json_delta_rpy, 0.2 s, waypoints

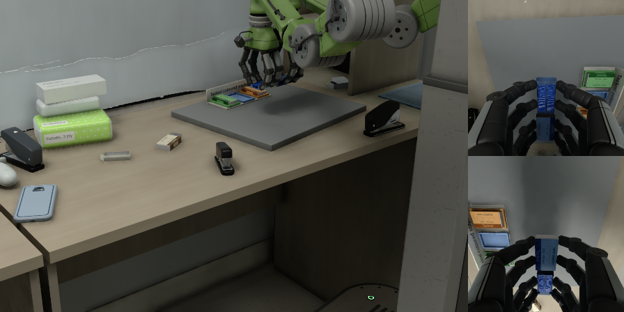R 441 -60 111, 0 7 -100, -100 0 0, 32, tips 18 -22 146, 18 25 146, -18 23 146, -18 -24 146. L 445 28 114, -1 -3 -100, 100 -6 -1, 28, tips 18 22 146, 18 -21 146, -18 -21 146, -18 22 146. Base. Camera -645 1334 625, 62 -68 -39, -74 -67 1

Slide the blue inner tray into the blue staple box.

{"right": {"position": {"x": 0.0, "y": -0.1, "z": 0.0}, "grip": 0.13, "thumb": {"thumb_x": 0.0, "thumb_y": 8.9, "thumb_z": -2.7}, "index": {"index_x": 0.0, "index_y": -12.9, "index_z": -3.4}, "middle": {"middle_x": 0.0, "middle_y": -13.9, "middle_z": -3.8}, "ring": {"ring_x": 0.0, "ring_y": 12.8, "ring_z": -3.7}}, "left": {"position": {"x": 0.1, "y": -1.3, "z": -2.1}, "grip": 0.10, "thumb": {"thumb_x": 0.0, "thumb_y": -6.3, "thumb_z": -2.0}, "index": {"index_x": 0.0, "index_y": 10.5, "index_z": -3.3}, "middle": {"middle_x": 0.0, "middle_y": 10.5, "middle_z": -3.2}, "ring": {"ring_x": 0.0, "ring_y": -11.0, "ring_z": -3.2}}, "base": {"forward": -0.1, "left": 0.0, "turn_left": 0.0}}
